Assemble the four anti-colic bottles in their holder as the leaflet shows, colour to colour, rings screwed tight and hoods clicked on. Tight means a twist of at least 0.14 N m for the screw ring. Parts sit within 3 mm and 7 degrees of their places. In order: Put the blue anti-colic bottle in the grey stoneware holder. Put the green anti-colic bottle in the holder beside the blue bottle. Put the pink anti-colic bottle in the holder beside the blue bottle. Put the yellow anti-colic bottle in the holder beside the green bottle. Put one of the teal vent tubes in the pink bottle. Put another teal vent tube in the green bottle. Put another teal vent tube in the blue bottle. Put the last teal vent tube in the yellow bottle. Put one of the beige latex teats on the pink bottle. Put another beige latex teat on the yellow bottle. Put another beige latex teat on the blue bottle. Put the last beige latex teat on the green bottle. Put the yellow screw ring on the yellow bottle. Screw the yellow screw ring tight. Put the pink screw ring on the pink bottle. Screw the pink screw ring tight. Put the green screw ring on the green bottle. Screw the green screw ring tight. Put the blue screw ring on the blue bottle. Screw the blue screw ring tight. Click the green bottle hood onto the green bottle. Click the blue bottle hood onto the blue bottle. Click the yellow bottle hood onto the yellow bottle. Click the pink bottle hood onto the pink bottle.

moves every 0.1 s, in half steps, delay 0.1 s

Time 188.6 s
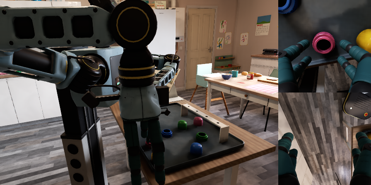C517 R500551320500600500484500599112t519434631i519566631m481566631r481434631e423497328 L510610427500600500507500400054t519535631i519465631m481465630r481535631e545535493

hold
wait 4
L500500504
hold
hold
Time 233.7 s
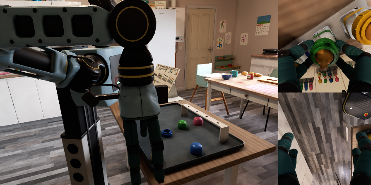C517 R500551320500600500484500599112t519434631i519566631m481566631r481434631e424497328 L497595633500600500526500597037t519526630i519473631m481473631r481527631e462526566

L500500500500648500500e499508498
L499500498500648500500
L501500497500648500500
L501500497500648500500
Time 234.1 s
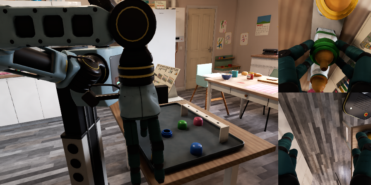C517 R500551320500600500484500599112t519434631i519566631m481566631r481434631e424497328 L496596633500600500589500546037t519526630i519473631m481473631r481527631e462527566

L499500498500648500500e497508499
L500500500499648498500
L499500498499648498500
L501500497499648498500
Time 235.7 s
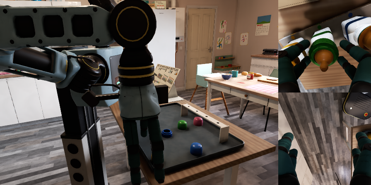C517 R500551320500600500484500599112t519434631i519566631m481566631r481434631e424497328 L497596633501600500515500401056t519536630i519464631m481464631r481536631e462528566

L500498500500470500500
L500498500500438500500e499506498
L501498497500402500500
L501498497500376500500
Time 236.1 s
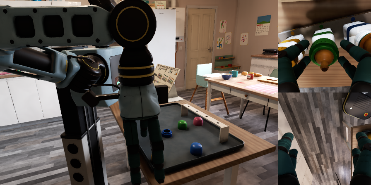C517 R500551320500600500484500599112t519434631i519566631m481566631r481434631e424497328 L497596633501600500542499409056t519536631i519464631m481464631r481536631e462528566

L499498498500362500500
L499498498500356500500
L499500498501354502500e501500502
L499500498498352501500
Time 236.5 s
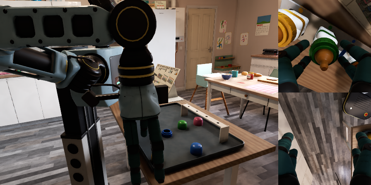C517 R500551320500600500484500599112t519434631i519566631m481566631r481434631e424497328 L497596633500600500594500466056t519536631i519464631m481464631r481536631e462527566

L499500498500352500500
L500498500500352500500
L502498499500352500500e504494502
L500498500500352500500
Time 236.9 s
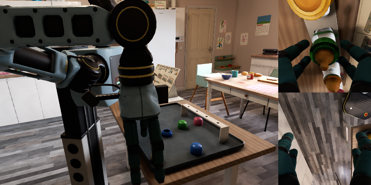C517 R500551320500600500484501599112t519434631i519566631m481566631r481434631e424497328 L497596633500600500588500547056t519536631i519464631m481464631r481536631e462527566

L499498498500352500500e501498502
L499498498500352500500
L501498497498352501500
L501498497498352501500e502502499
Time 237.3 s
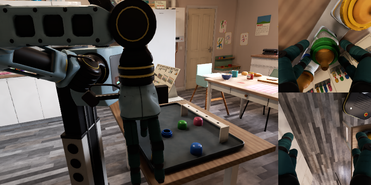C517 R500551320500600500484500599112t519434631i519566631m481566631r481434631e424496328 L497596633500600500523500597056t519536631i519464631m481464631r481536631e462526566

L499498498498352501500
L500498500500356500500
L500498500501378502500
L499498498500406500500t500494500i500506500m500506500r500494500
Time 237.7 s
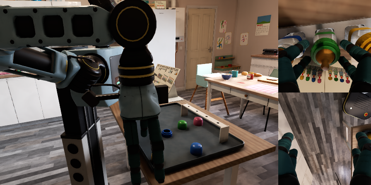C517 R500551320500600500484501599112t519434631i519566631m481566631r481434631e424497328 L497596633500600500446500584056t519536631i519464631m481464631r481536631e463526566

L499500498500442500500t500488500i500512500m500512500r500488500
L499500498500470500500t500488500i500512500m500512500r500488500
Lt500488500i500512500m500512500r500488500
Lt500498499i500503499m500503499r500498499
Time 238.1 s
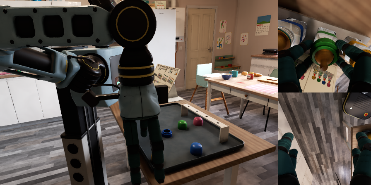C517 R500551320500600500484500599112t519434631i519566631m481566631r481434631e424497328 L496596633500600500427500568039t519527632i519472632m481471631r481528631e463525566

Lt500494498i500510498m500509498r500492498
Lt499490496i500516495m500516495r500485496
Li500517495r500484496
L499498498500506500500m500516496
L499498498500530500500
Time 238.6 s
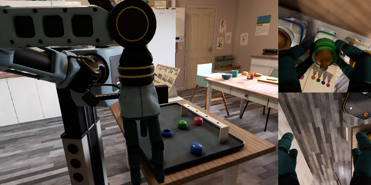C517 R500551320500600500484500599112t519434631i519566631m481566631r481434631e424497328 L497596633500600500427500568038t519527631i519473631m481472631r481527631e463525566

L499498498500562500500i500515496
L499498498500598500500e500508500
L499498498500624500500
L499500498500638500500
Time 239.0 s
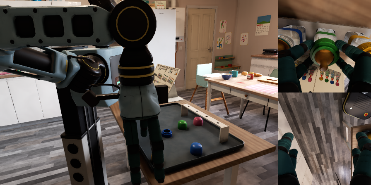C517 R500551320500600500484501599112t519434631i519566631m481566631r481434631e424496328 L497596633500600500456500590038t519527631i519473631m481472631r481527631e463526566

L499500498500644500500
L501500497500648500500e496510498
L501498497500648500500
L501498497500648500500
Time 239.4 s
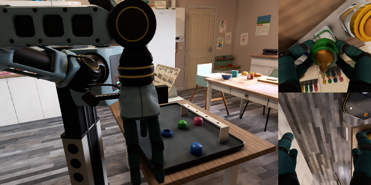C517 R500551320500600500484500599112t519434631i519566631m481566631r481434631e424497328 L497596633500600500535500593038t519527631i519473631m481473631r481527631e462527566

L500500500500648500500
L499500498500648500500
L499500498499648498500e499506498
L499500498499648498500
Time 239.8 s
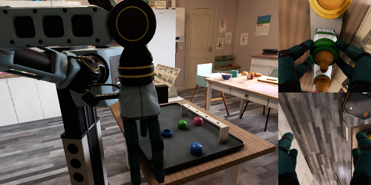C517 R500551320500600500484500599112t519434631i519566631m481566631r481434631e424497328 L497596633499600500593501536038t519527631i519473631m481473631r481527631e463527566

L500500500499648498500
L500500500502650499500
L501500497501650497500e495508499
L501500497499648498500
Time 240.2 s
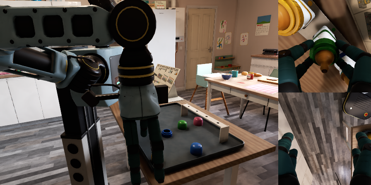C517 R500551320500600500484501599112t519434631i519566631m481566631r481434631e424497328 L496596633500600500589500454038t519527631i519473631m481473631r481527631e462527566

L501500497499644498500
L501500497500622500500
L501500497500594500500
L501498497500558500500
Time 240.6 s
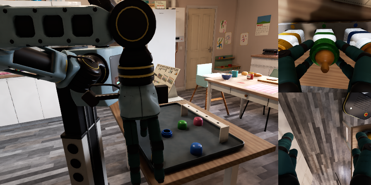C517 R499551320500600500484501599112t519434631i519566631m481566631r481434631e424497328 L496596633500600500533500405037t519526631i519473631m481473631r481527631e462528566

L501498497499530498500
hold
hold
hold
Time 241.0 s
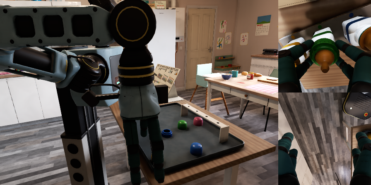C517 R499551320500600499484501599112t519434631i519566631m481566631r481434631e424497328 L496596633500600500515500401037t519526630i519473631m481473631r481527631e462528566

hold
Lt500495499i500508498m500508498r500492498
Lt500501500i500501500m500501500r500501500
Lt500502500i500498500m500498500r500502500
Lt500504500i500496500m500496500r500504500
Lt500507500i500494500m500493500r500507500
Lt500507500i500493500m500493500
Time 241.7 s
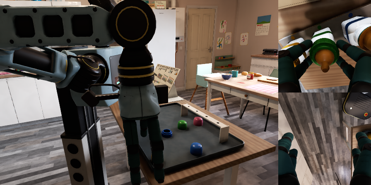C517 R500551320500600500484500599112t519434631i519566631m481566631r481434631e424497328 L497596632500600500515500401046t519531631i519469631m481469631r481531631e462528566

Lt500504500i500496500m500496500r500504500
hold
L500484500
L500460500e496492500
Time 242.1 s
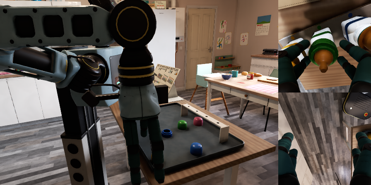C517 R500551320500600500484501599112t519434631i519566631m481566631r481434631e424497328 L497596632501600500514500401054t519535631i519465631m481465631r481535631e462528566

L506426487e480480498
L518396467500502500500e466470490
L535386436
L553398404500504500500
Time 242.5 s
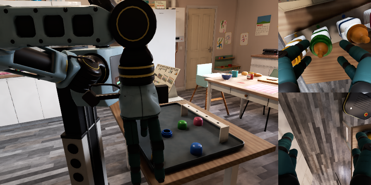C517 R500551320500600499484501599112t519434631i519566631m481566631r481434631e424497328 L499582628501600500514500401054t519535631i519465631m481465631r481535631e457523564

L566420378500506500500
L574444360498506501500e457484481
L574462348498506501500e469492486
L573474342498506501500e478498490
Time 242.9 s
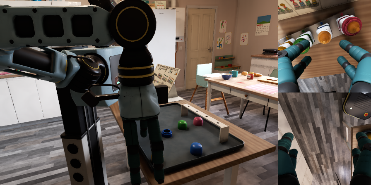C517 R499551320500600499484501599112t519434631i519566631m481566631r481434631e424497328 L511571608501600501511501401054t519535631i519465631m481465631r481535631e449520561

L569480340497506499500e487498494
L567482336496506500500
L561484335496508500500e509498504
L556484333496508500500e519504510
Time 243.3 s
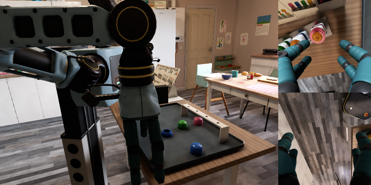C517 R500551320500600499484501599112t519434631i519566631m481566631r481434631e424497328 L522568581500600501507501400054t519535631i519465631m481465631r481535631e448519561

L553484333497508499500e531506514
L548482331497508499500e543506519
L542484330497508499500
L538484330496508500500
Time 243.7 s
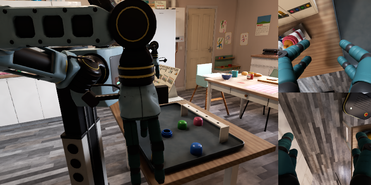C517 R500551320500600500484501599112t519434631i519566631m481566631r481434631e424497328 L530565554500600501503501400054t519535631i519465631m481465631r481535631e454520563

L532486329496508500500
L529486326496508500500
L524484326497508499500
L519484325497510499500
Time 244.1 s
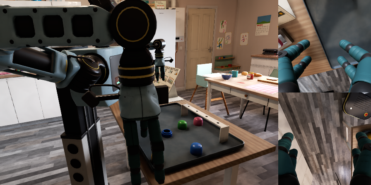C517 R500551320500600499484501599112t519434631i519566631m481566631r481434631e424496328 L535562526500600501498501400054t519535631i519465631m481465631r481535631e471519567

L512484326497510499500
L507484325497508502500
L503484325497508502500
Re500502500 L499486323496508500500e694516415
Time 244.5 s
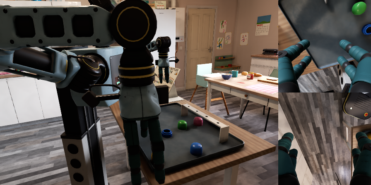C517 R500551320500600499484501599112t519434631i519566631m481566631r481434631e424496328 L537560498500600501493501400054t519535631i519465631m481465631r481535631e501523563

L493490324497508499500e681508390
L488494324497508499500e665502370
L484510329498508501500e642504355
L480532334497508499500e617506351
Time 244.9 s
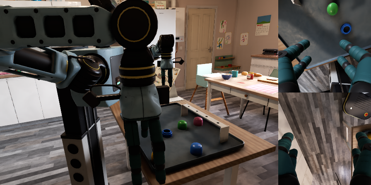C517 R500551320500600499484501599112t519434631i519566631m481566631r481434631e423497328 L536559470500600501489501401054t519535631i519465631m481465631r481535631e529524543

L479564357497508499500e582520371
L482600393497506499500e550540404
L486632432497506499500
L490654467497506499500
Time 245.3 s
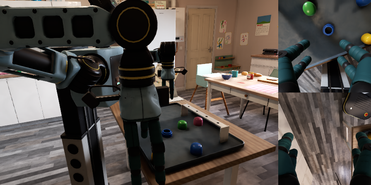C517 R500552319500600500484500599112t519434631i519566631m481566631r481434631e423497328 L533573450500600501485501401054t519535631i519465631m481465631r481535631e540529525

L493664488
L495668499496506498500
L495652503
L495626503
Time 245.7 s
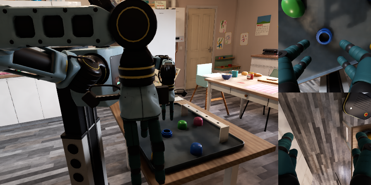C517 R500551320500600500484500599112t519434631i519566631m481566631r481434631e423497328 L533599448500600501483501402054t519535631i519465631m481465631r481535631e539541524

L495586503
L495548503
hold
hold
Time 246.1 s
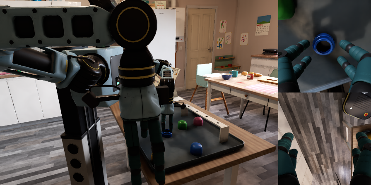C517 R500552320500600500484500599112t519434631i519566631m481566631r481434631e423497328 L533610448500600500482500402054t519535631i519465631m481465631r481535631e537545524

L499502503
hold
L499502503
L498514504
L495526507501500502500
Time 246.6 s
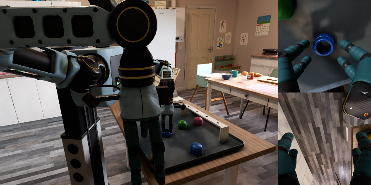C517 R500552320500600500484500599112t519434631i519566631m481566631r481434631e423497328 L533610448500600500482500402054t519535631i519465631m481465631r481535631e537546524

L495538507
L496540505
L497536502
L498528501
